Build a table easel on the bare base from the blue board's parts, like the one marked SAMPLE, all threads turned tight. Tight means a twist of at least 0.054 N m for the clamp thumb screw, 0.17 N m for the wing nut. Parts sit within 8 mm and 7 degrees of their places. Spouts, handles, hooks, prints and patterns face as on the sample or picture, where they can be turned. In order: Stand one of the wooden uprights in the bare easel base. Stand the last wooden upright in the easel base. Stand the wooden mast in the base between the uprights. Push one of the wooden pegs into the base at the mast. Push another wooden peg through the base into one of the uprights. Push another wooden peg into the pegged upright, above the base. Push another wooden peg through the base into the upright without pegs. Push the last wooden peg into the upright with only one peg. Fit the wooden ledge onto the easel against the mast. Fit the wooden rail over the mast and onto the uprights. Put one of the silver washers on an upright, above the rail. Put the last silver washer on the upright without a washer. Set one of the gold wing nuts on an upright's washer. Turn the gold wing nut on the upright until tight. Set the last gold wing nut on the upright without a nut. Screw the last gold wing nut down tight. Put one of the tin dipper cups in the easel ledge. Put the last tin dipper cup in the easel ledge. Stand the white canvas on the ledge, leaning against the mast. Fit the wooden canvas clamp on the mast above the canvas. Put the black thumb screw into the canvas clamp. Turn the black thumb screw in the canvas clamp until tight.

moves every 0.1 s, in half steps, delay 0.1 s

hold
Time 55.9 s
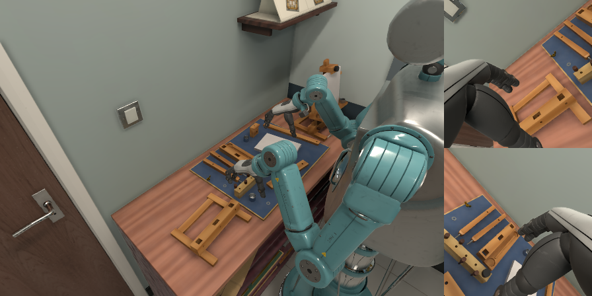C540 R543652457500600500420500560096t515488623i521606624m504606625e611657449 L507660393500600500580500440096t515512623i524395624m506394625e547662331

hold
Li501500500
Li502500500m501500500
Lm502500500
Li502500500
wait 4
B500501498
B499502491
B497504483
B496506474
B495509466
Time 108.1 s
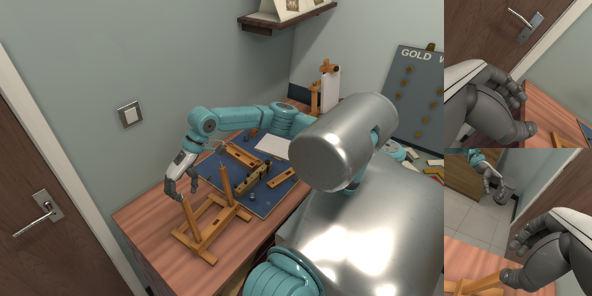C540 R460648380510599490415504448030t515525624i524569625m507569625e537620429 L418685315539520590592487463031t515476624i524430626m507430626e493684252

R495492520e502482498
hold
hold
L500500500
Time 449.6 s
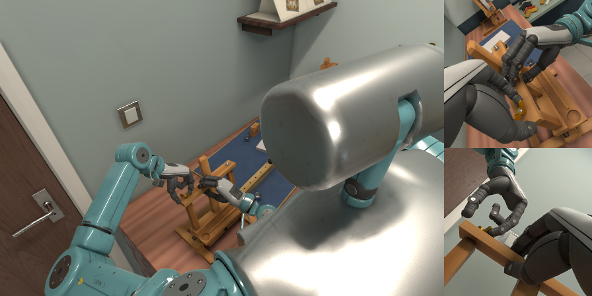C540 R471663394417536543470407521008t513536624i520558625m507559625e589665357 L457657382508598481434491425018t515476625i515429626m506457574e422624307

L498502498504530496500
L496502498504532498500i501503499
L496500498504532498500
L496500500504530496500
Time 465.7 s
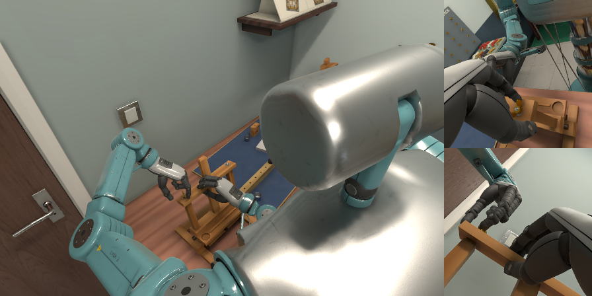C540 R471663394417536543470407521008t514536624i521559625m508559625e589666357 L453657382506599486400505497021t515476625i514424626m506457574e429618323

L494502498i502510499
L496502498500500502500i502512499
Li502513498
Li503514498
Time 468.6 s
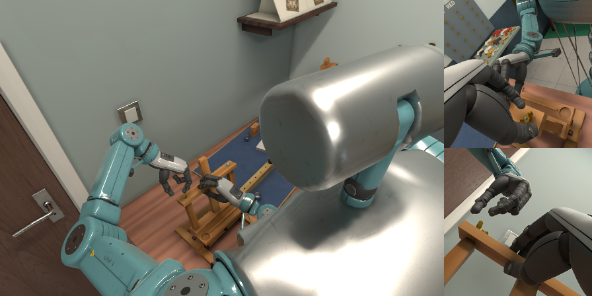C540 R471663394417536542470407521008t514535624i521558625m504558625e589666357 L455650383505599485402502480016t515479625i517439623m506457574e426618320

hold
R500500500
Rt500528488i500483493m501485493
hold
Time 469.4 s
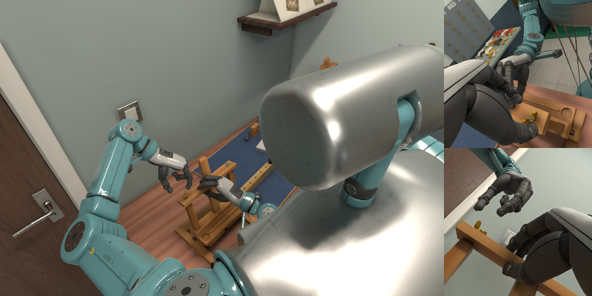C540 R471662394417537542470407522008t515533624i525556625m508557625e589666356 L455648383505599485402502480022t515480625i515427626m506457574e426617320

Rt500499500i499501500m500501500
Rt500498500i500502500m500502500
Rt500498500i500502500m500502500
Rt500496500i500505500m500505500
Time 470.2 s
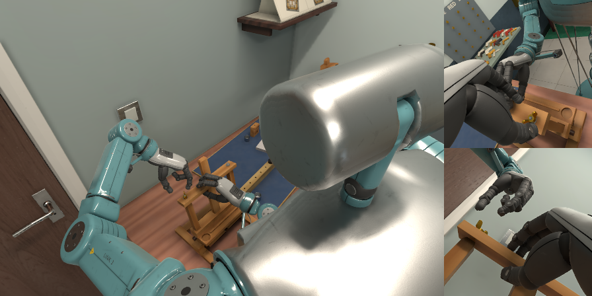C540 R471663394417537542469407521025t514527625i525566625m507567625e590666356 L455648383505599485402502480022t515480625i515427626m506457574e426617320

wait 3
R502500500
R508496496
R515492491
R529486484
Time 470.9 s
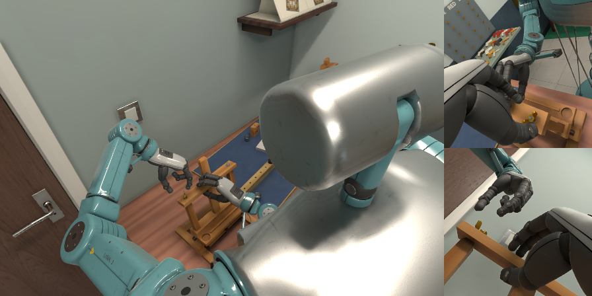C540 R472662394417537542469407521027t514526624i524567625m507568625e590666355 L455648383505599485402502480022t515480625i515427626m506457574e426617320

R541482480
R537484482e537500480
R525488488
R512494495
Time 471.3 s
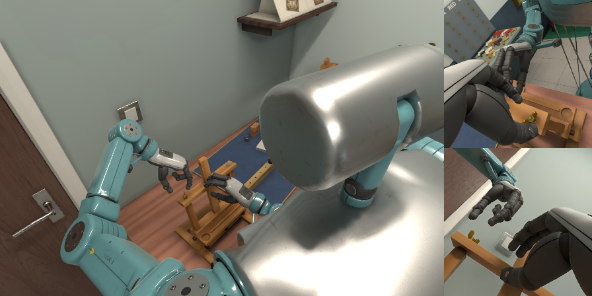C540 R479659390417538542469407521027t514526624i524567625m507568625e597666350 L455648383505599485402502480022t515480625i515427626m506457574e426617320

R504498498
hold
hold
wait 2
Ri500501501
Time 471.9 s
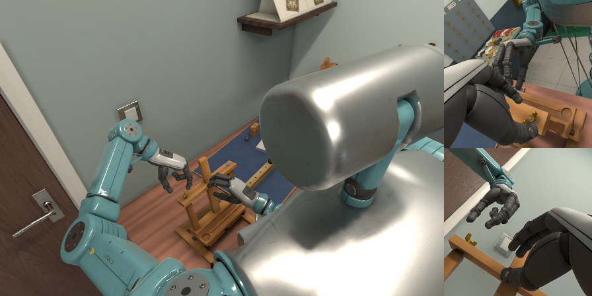C540 R481658389417537542469407521027t514526624i524567625m507568625e598666349 L455648383505599485402502480022t515480625i515427626m506457574e426617320

Rt500492501i499510502m499492495
Rt500479502i496524502m498482480
Rt501468500i495531500m499478464
Rt501469497i495528497m500486460
Ri495517496m501493472
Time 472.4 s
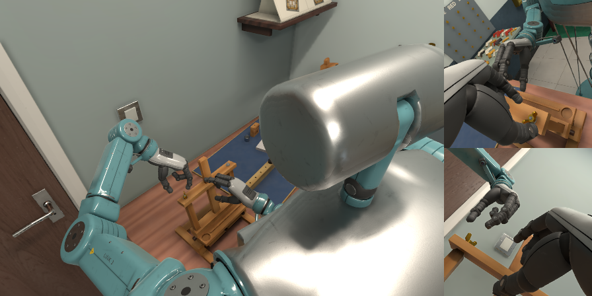C540 R481658389417537542469407521053t515503626i520594627m505547598e598666349 L455648383505599485402502480022t515480625i515427626m506457574e426617320

Rm501499485
Rt500496499m501499493
hold
Rt500503501i500499500 L502500500
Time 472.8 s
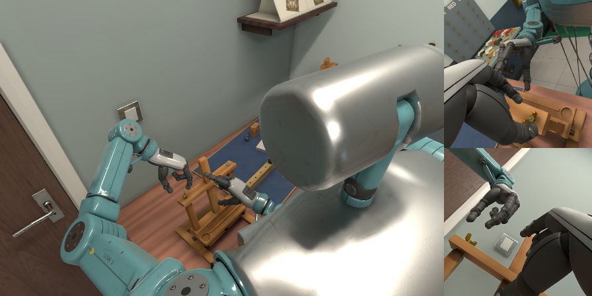C540 R481658389417537542469407521072t515488623i516605624m506544576e598666349 L455648383505599485402502480022t515480625i515427626m506457574e426617320

R508500506500500498500t500513502i499494502m500500499 L509486487502494498500
R521498515498500496500t500517501i499489501 L520464471506486498500
R536498526494498492500i500488500 L528452458508480498500
R548494535493496490500t500511500i500490500 L529450456508478498500e469496446
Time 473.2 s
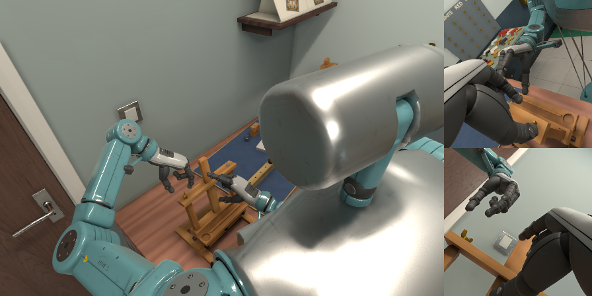C540 R483658391418540541467408523054t515501625i515596626m507544575e600666348 L458643379507599488404504473022t515480625i515427626m506457574e424617317

R559492545493496488500t500511500i500490500 L528454460506480498500
R573494554491498487500t500515500i500488500e473502409 L524460467506484498500
R586502559487498481500t500514500i500489500e513498477 L518470471506488498500
R590496565487496481500t500510500i500490500e557492543 L511482485502492498500
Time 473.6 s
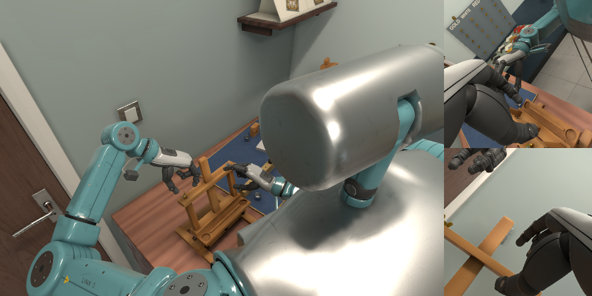C540 R497657401421549536458413527033t515515624i515582626m507544575e598666332 L463634371509599495408506461022t515480625i515427626m506457574e418617307

R590494569487496483500t500508500i500488500e572486566
R588492569489496483500t500508500i500487500e570480566 L500500502
R584492565489496483500t500509500i500487500e564474560
R582492561489498483500t500503499i500495499
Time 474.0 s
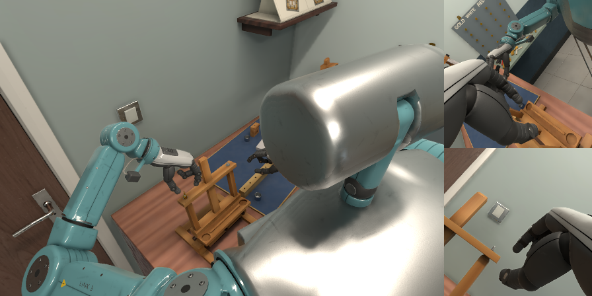C540 R517657415428563529446423533016t515526625i515568626m507544574e612664344 L464632370510599495409507459022t515480625i515427626m506457574e417617304

R578494557489498485500t501515496i502485495m500500497
R559496545491498488500t500502500i500498500m499500500
R536498528496498492500t500506498i501492498m500500499
R517500513t501513495i502486495m500500498
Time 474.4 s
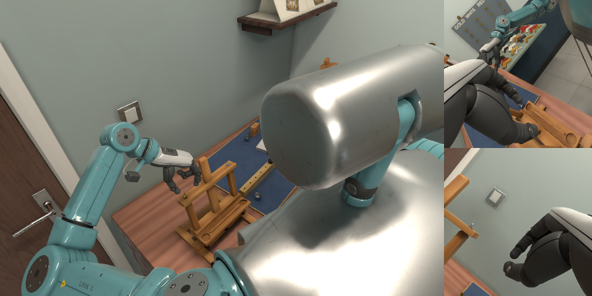C540 R531656425434571523438431537002t516535623i516558624m506544573e623657354 L464632370510599495409507459022t515480625i515427626m506457574e417616304

Rt500499500i499500500m500500501
Rt501507498i501495498m500500499
Rt499492503i498510503m500500502
hold
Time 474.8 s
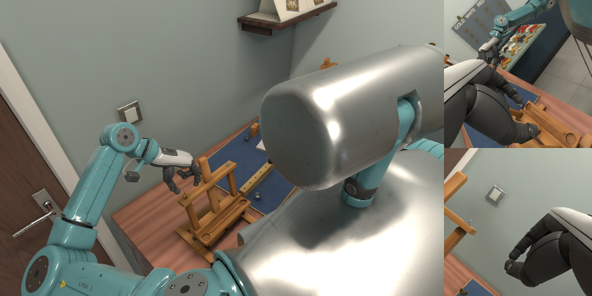C540 R533656426434572522437431537000t516539622i517553622m506544573e625656356 L464632370510599495409507459022t515480625i515427626m506457574e417616304

hold
Ri499504501
R500502498
hold
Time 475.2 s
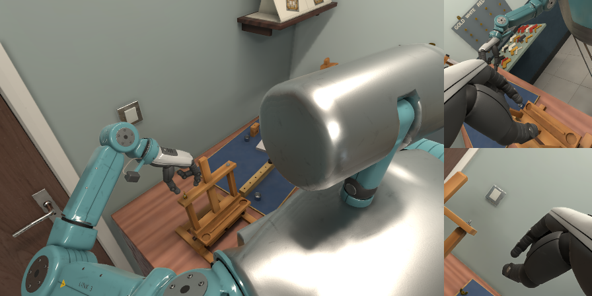C540 R533656426434572523437431537006t515532624i515561625m506544574e625656356 L464632370510599495409507459022t515480625i515427626m506457574e417616304

hold
hold
B501497504
B502486515
B504470531
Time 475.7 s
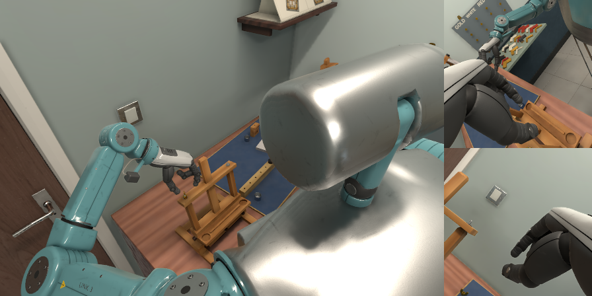C540 R532656426434572522437431536006t515532624i515561625m506544574e625656356 L464632370510599495410507458022t515480625i515427626m506457574e418616304

R504502504498500500500 B507456545
B509448554
B509445557
B509448554
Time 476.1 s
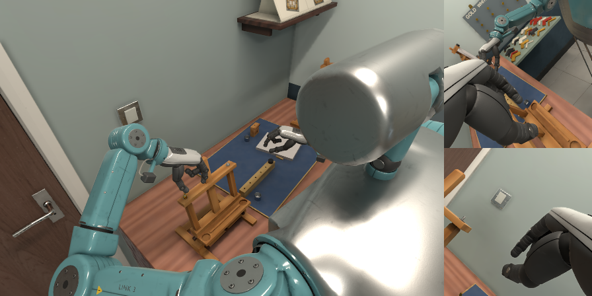C540 R530656437432572512432432528006t515532624i515561625m506544574e630656378 L470632372511599497417507445022t515480625i515427626m506457574e431616300

B507457546
B505469533
B503484518
hold
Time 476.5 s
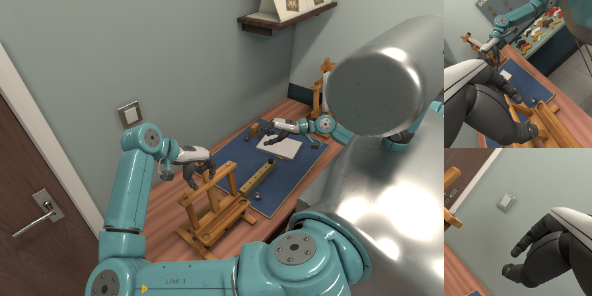C540 R526656447431572503429432519006t515532624i515561625m506544574e633656403 L475632375511599498424507435022t515480625i515427626m506457574e447616298

hold
hold
hold
hold
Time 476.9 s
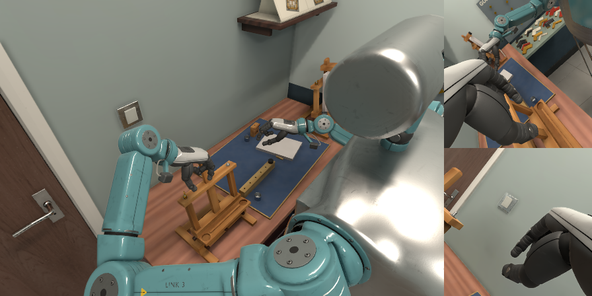C540 R525656446431572503429432519006t515532624i515561625m506544574e633656404 L475632374511599498424507435022t515480625i515427626m506457574e448616298

hold
hold
hold
hold
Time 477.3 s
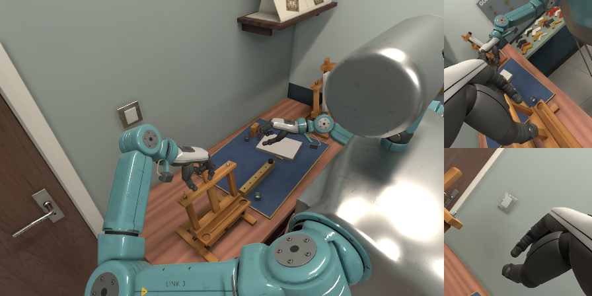C540 R525656446431572503429432519006t515532624i515561625m506544574e633656404 L475632374511599498424507435022t515480625i515427626m506457574e448616298

R500502500 L500502500
R500512500e511500513 L500512500e502520506
R500528500e522506525 L500528500e505546510
R500544502e524514529 L500544502e505562512
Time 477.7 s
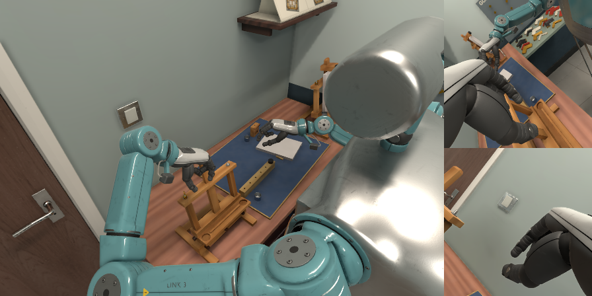C540 R525658446431572503429432519006t515532624i515561625m506544574e634656405 L475634374511599498424507435022t515480625i515427626m506457574e448618298

R498554500e522516527 L498554502e502566508
R500554500e520516527 L500554500e502562506
R500546500e518516525 L500546498e500556506
R500538500e516514527 L500538500e498550508
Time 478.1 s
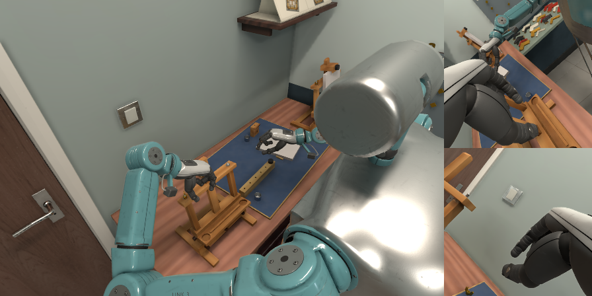C540 R525669447431572503429432519006t515532624i515562625m506544574e639659411 L475645374511599498424507435022t515480625i515427626m506457574e449631300

R500526500e516510529 L500526500e495544510
R500512498e514498527 Le496528508
hold
hold
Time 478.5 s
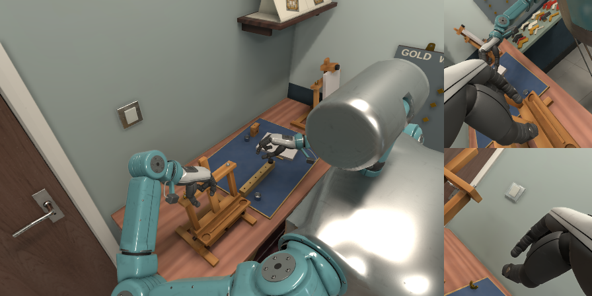C540 R525673446431572503429432519006t515532624i515562625m506544574e642661417 L475650374511599498424507435022t515480625i515427626m506457574e448641301

hold
hold
R491506511496498504500 L494518506498500496500
R477510521492498508500e477506517 L490528509496500492500
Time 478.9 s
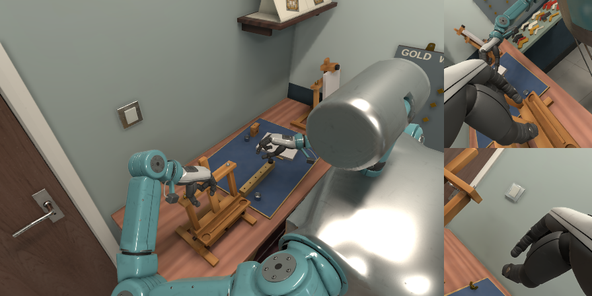C540 R525673446431572503430432519006t515532624i515562625m506544574e642660417 L475650374511599498424507435022t515480625i515427626m506457574e448640301

R456518541489496513500e440544502 L494522506496500494500
R437524552483494519500 L498508502
R427526556481492521500 L498502500
R427528552483494517500
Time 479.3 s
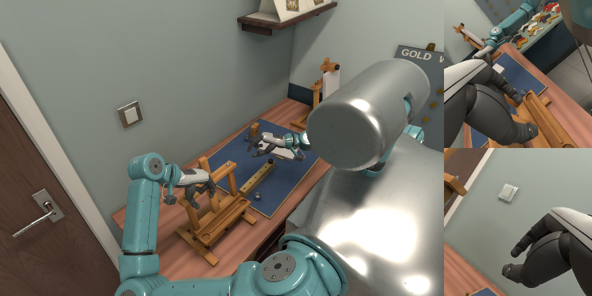C540 R514677455423564493437426524006t515532624i515562625m506544574e630668418 L474654375514599496424508435022t515480625i515427626m506457574e449642302

R433530544486498507500
R442532532490502495500
R451532519495504482500
R456532509498508474500
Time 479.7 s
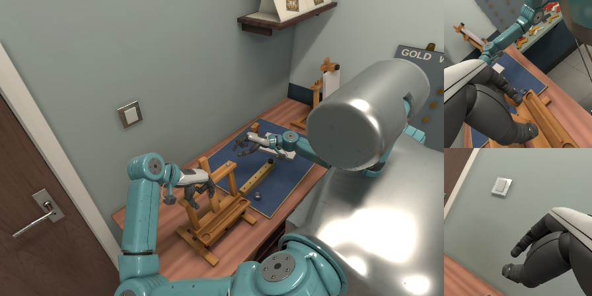C540 R500683463422561486438427530006t515532624i515562625m506544574e609674420 L473654375514599496424508435022t515480625i515427626m506457574e449642302

R460530502500510468500
R464530500502510464500
R464530498502510464500e477464545
R464530498502510466500e459484522
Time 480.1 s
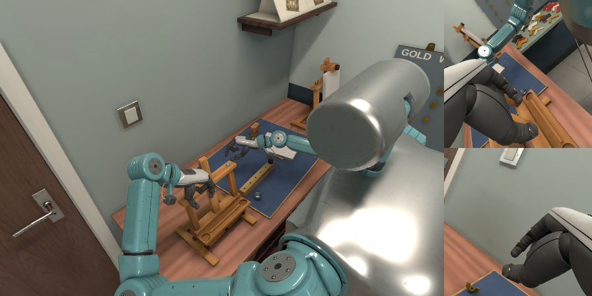C540 R492691464438578491424444534006t515532624i515562625m506544574e606667430 L473654375514599496424508435022t515480625i515427626m506457574e449642302

R462532500502510464500e442498501 L500500500
R462532500502512464500e432504494
R462532500502512464500e427500492
R462534500502510464500
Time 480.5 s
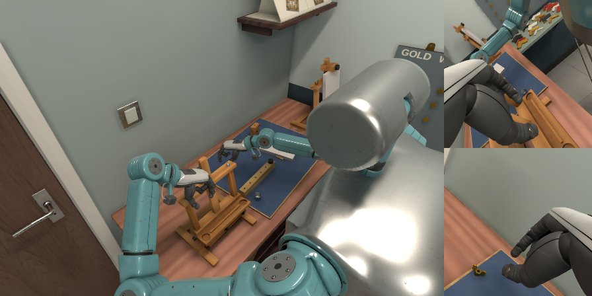C540 R485698464459591495415464539006t515532624i515562625m506544574e595665432 L474654375514599496424508435022t515480625i515427626m506457574e449642302

R460532500504510464500
R460532498504510464500
R462532498502510466500
R466530498502508470500
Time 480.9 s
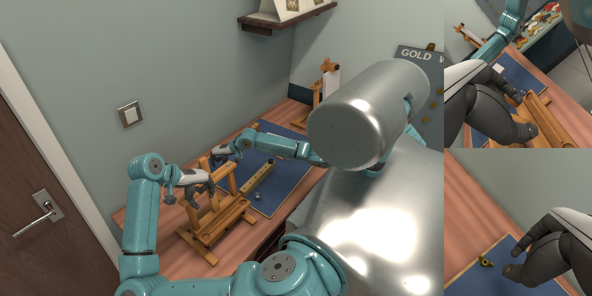C540 R478705464484599499412487545006t515532624i515562625m506544574e577662430 L474654375514599496424508435022t515480625i515427626m506457574e449642302

R474522500503506476500
R484512499501504484500
R492506500
R498502500
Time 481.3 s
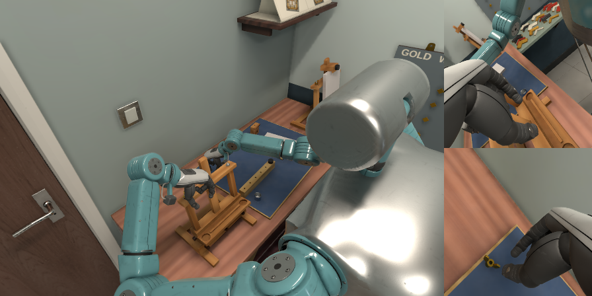C540 R474710464500600500413500549006t515532624i515562625m506544574e564656428 L473654375514599496424508435022t515480625i515427626m506457574e449642302

hold
hold
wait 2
R500500502
hold
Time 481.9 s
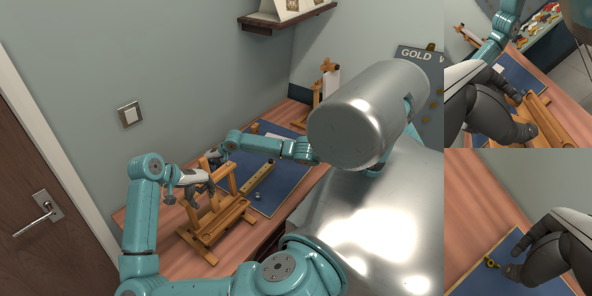C540 R474710464500600500413500549006t515532624i515562625m506544574e563656428 L474654375514599496424508435022t515480625i515427626m506457574e449642302

hold
hold
R502512498
R502524498
R500532498
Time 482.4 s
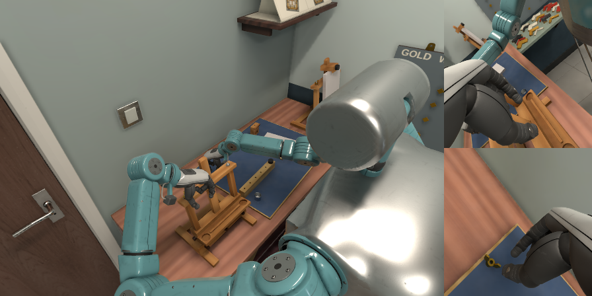C540 R474711464500600500413500549006t515532624i515562625m506544574e563656428 L474654375514599496424508435022t515480625i515427626m506457574e449642302

R498530498502500500500
R500528498
R500524500
R500516500
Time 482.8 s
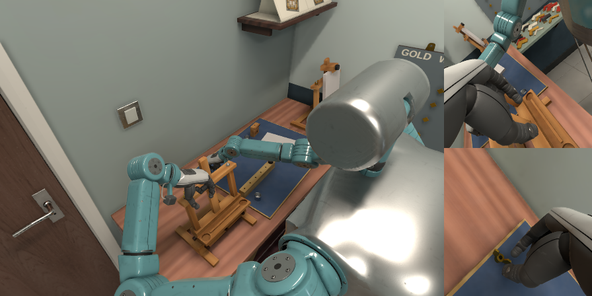C540 R474718463500600500413500549006t515532624i515562625m506544574e562657426 L474654375514599496424508435022t515480625i515427626m506457574e449642302

R498508500
R500504500
hold
hold
Rt500502500i500499500
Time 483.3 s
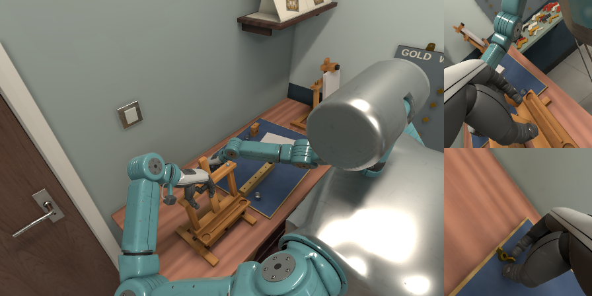C540 R474719463500600501413500549006t515532624i515562625m506544574e561657425 L474654375514599496424508435022t515480625i515427626m506457574e449642302

Rt500505500i500497500
hold
Rt500504500i500496500
Rt500504500i500496500
Ri500496500
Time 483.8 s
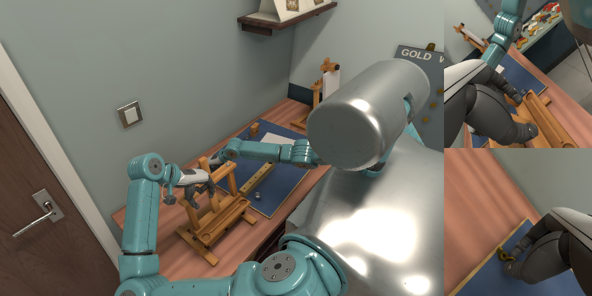C540 R474719463500600501413500549000t515536624i516559625m506544574e561657425 L474654375514599496424508435022t515480625i515427626m506457574e449642302

Rt500504500i500496500
Rt500504500i500496500
Rt500504500
Rt500502499i500497499
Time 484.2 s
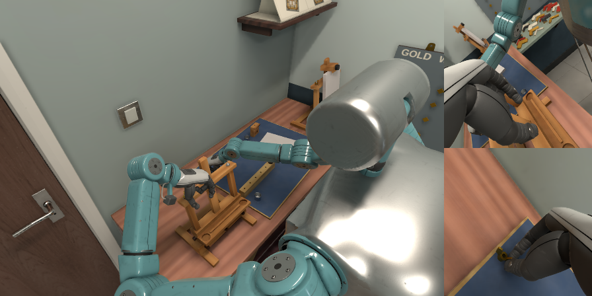C540 R474719463500600501413500549000t515539624i516555626m506544574e561657425 L474654375514599496424508435022t515480625i515427626m506457574e449642302

Rt501506497i501493497m500500497
Rt501508496i501491496
Rt501508497m500500497
Rt501509497i501492497m500500497
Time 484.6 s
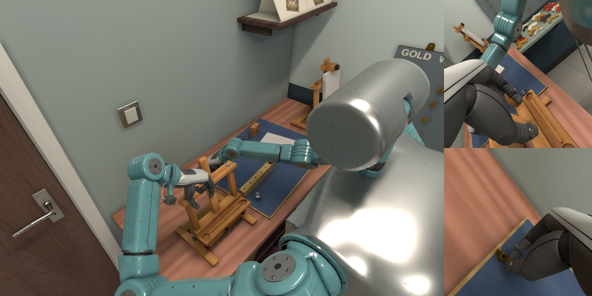C540 R474719463500600501413500549000t515540624i516554625m506544572e561657425 L474654375514599496424508435022t515480625i515427626m506457574e449642302

Rm500500497
Rm500500497
hold
Rm500500497
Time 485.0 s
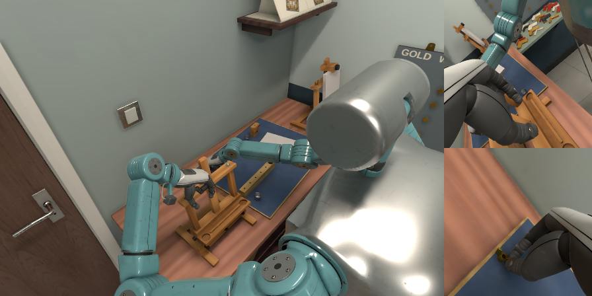C540 R474719463500600501413500549000t515540624i516554625m506544568e561657425 L474654375514599496424508435022t515480625i515427626m506457574e449642302

Lt500504500i501495501m500500504
Lt500513502i502486502m499496521
Rm500500497 Lt500524501i505476501m498475543
Lt500528498i506477499m499451546
Lt500521496i506481496m501442530
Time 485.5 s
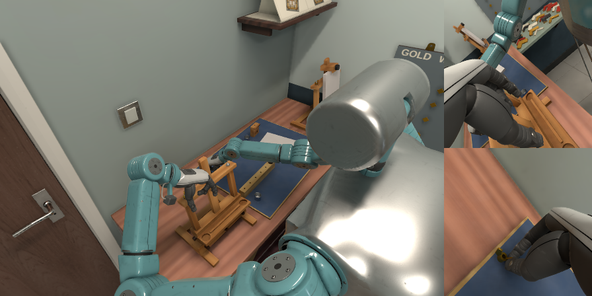C540 R474719463500600501413500549000t515540624i516554625m507544565e561657425 L474654375514599496424508435053t515496626i518408628m505447606e449642302

Lt500511497i505490497m502464510
Lm502478500
hold
hold
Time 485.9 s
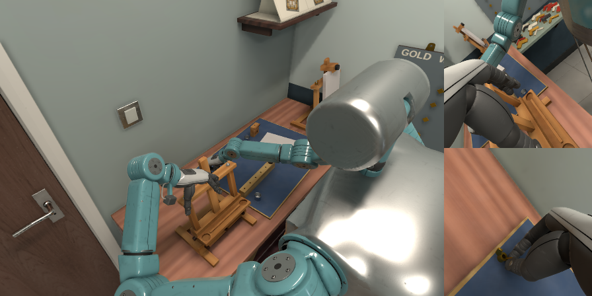C540 R474719463500600501413500549000t515540624i516554625m507544564e561657425 L474654375514599496424508435096t515512623i524399626m506398625e449642302

R500490500 Lm500498500
R500478500
R500460502
R502444504500498500500
